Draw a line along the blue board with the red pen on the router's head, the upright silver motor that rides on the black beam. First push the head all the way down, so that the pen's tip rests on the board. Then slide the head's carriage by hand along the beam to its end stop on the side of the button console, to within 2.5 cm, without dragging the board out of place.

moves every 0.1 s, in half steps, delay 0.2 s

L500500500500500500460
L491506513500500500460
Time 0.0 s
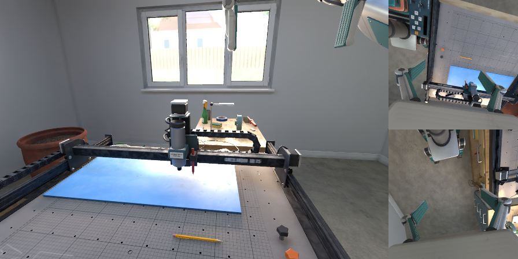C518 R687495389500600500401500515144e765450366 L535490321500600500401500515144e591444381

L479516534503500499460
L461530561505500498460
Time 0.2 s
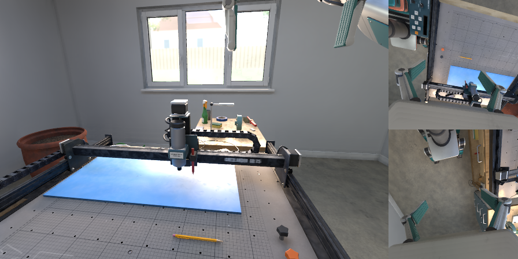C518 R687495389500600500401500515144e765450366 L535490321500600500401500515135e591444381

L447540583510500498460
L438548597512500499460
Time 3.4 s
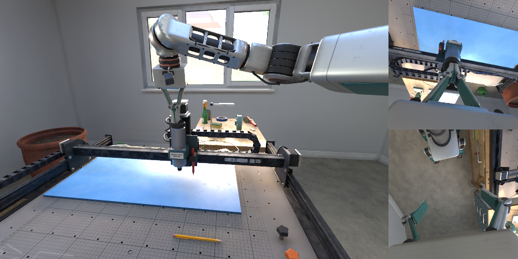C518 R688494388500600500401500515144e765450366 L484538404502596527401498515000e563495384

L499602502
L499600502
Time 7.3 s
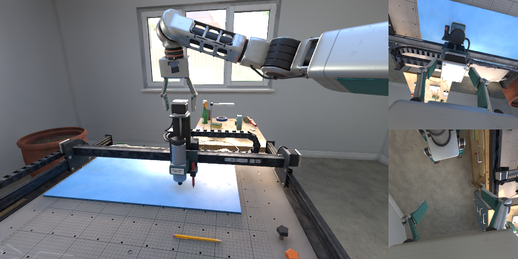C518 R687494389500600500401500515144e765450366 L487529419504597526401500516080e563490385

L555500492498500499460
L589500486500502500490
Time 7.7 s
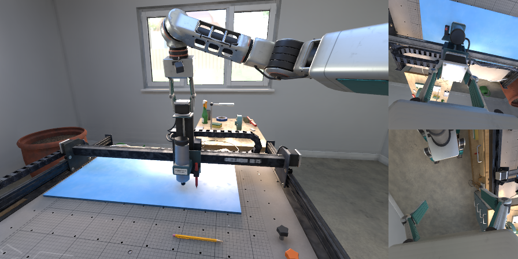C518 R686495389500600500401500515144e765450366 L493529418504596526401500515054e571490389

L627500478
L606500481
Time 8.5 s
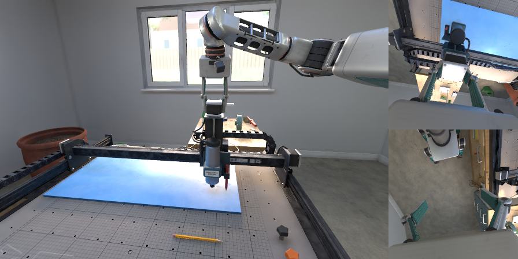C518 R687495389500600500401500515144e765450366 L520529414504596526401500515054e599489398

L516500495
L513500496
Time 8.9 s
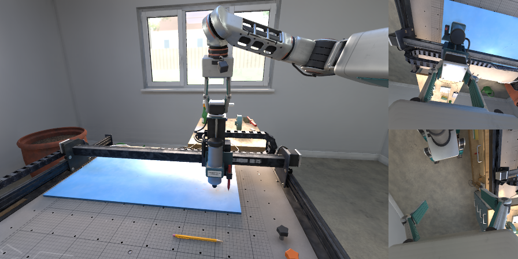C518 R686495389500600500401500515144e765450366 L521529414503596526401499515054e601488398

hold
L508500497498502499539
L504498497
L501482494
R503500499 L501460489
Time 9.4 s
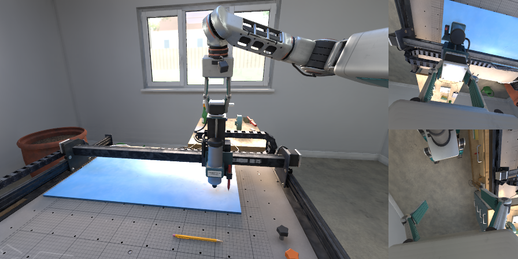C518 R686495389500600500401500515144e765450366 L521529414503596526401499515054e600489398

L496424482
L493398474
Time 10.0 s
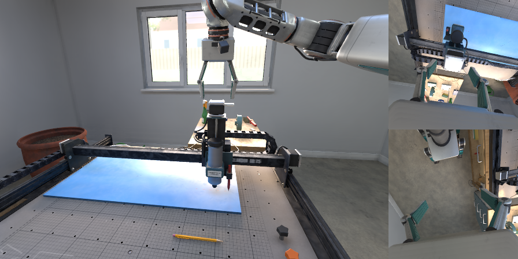C518 R687495389500600500401500515144e765450366 L521511409504597526401500516094e599470395

hold
L500496500
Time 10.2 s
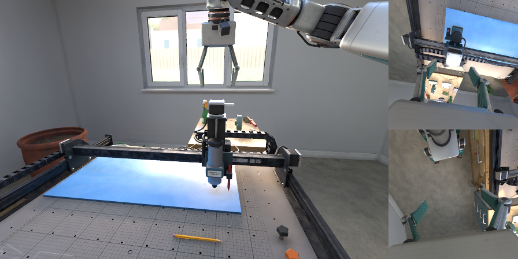C518 R687495388500600500401500515144e765450366 L520504407504597526401500516094e598465393

hold
hold
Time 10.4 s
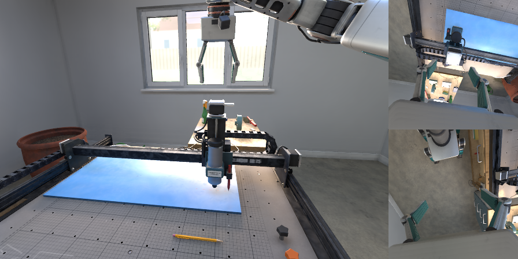C518 R687495389500600500401500515144e765450366 L520503407504597526401500516094e598464393

hold
hold
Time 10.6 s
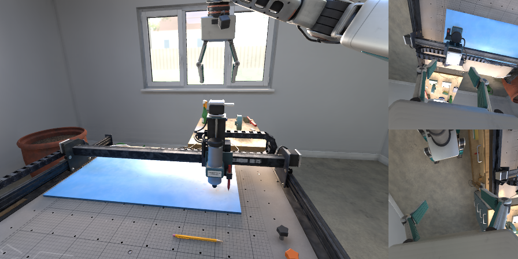C518 R687495389500600500401500515144e765450366 L520503407504597526401500516094e598464393

hold
hold
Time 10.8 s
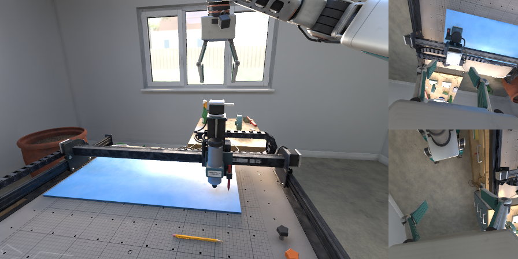C518 R687495389500600500401500515144e765450366 L520503407504597526401500516094e598464393

hold
hold
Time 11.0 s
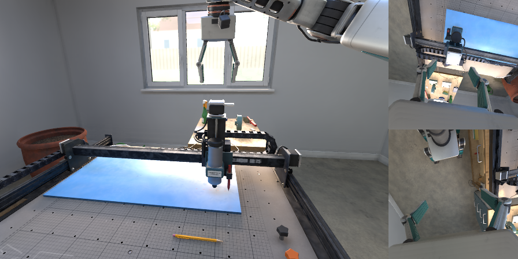C518 R687495389500600500401500515144e765450366 L520503407504597526401500516094e598464393

hold
hold
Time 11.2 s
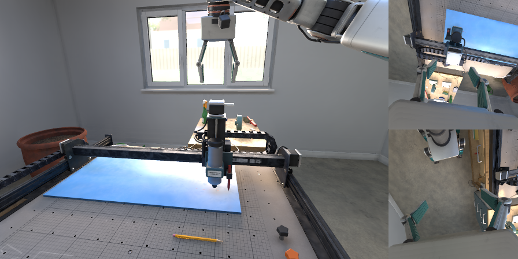C518 R687495389500600500401500515144e765450366 L520503407504597526401500516094e598464393

hold
hold
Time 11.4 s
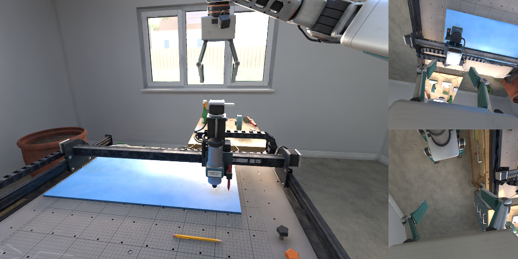C518 R687495389500600500401500515144e765450366 L520503407504597526401500516094e598464393

done
